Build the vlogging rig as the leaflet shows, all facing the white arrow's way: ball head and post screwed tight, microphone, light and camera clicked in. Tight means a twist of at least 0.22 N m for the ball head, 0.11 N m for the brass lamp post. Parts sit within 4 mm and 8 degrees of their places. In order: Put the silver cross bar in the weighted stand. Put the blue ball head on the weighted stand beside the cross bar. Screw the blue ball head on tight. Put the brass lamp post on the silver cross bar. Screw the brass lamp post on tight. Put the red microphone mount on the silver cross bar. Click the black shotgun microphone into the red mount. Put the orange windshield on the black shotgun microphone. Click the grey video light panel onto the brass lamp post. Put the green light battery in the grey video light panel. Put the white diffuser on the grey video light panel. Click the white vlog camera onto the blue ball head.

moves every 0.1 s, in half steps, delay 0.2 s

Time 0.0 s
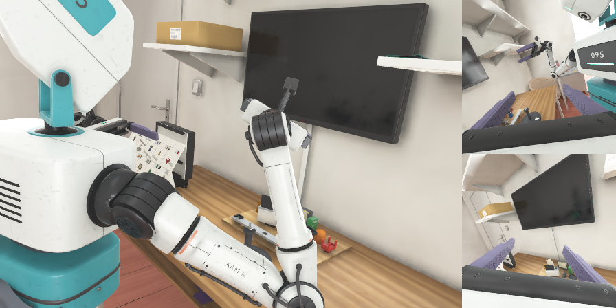C516 R535538459520507598589541478128e540605378 L441571492582507443443520420128e349621494

hold
R502500504498500499500
R505502512494498498500
R509518520488496493500
R511540527479494488460
R515568538468490482460
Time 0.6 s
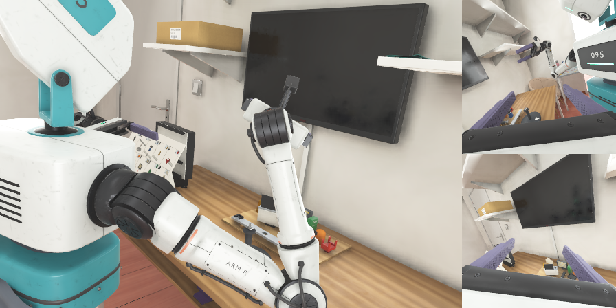C516 R536539461520510598589539478128e540603377 L441571492582507443443520420128e349621494

R521592551461486475460
R522606555458480476500
R522612555457476477460
R522614555458474476460
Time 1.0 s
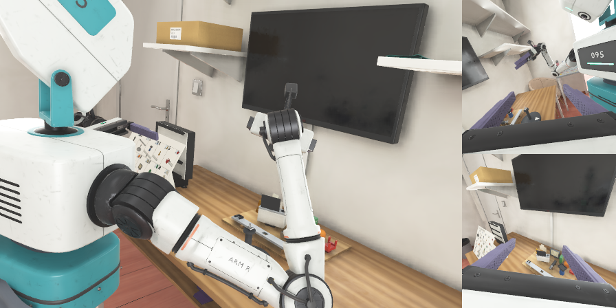C516 R540555470514532594596519479113e541600373 L441571492582507443443520420128e349621494

R524612553459470477472e514468514
R524612553461468481500e513482541
R524612553463466482500e508496563
R521612553464464484500e502506579
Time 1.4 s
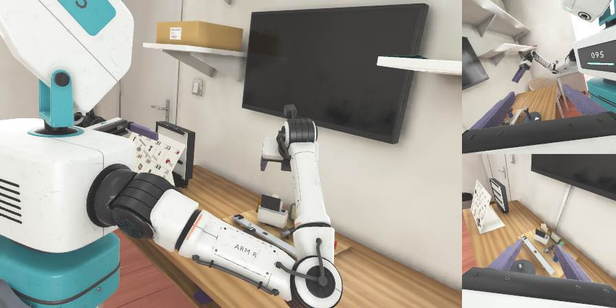C516 R545580482503558581600499498088e544594373 L441571492582507443443520420128e349621494

R519610552467462486500e497508588
R519610552468460489500e492508592
R518610551471458491500e485504597
R516606550474460494500
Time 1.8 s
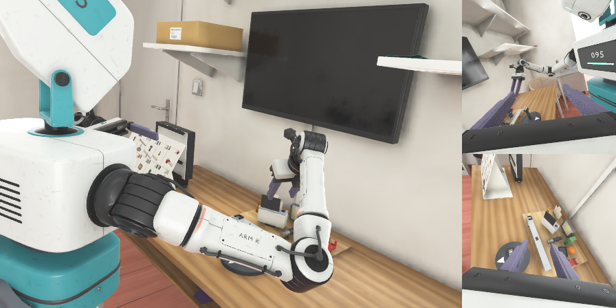C516 R549604493489578562596491527060e544594388 L442571492582507443443520420128e349621494

R514602545475462495500
R511594543480466496500
R507588539486474499500
R502574533491482498500
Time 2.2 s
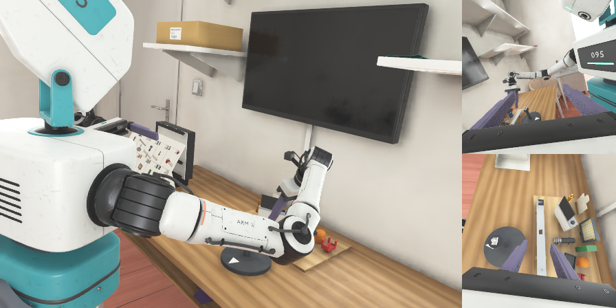C516 R553627503476589540583497556060e540594409 L442571492582507443443520420128e349620494

R495556525
R493534518
R496518507
hold
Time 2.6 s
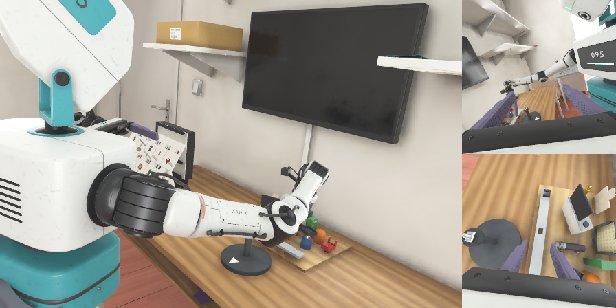C516 R553642509472591532576500565060e535591423 L441571492582507443443520420128e349620494

hold
hold
hold
R494514508
R487528513
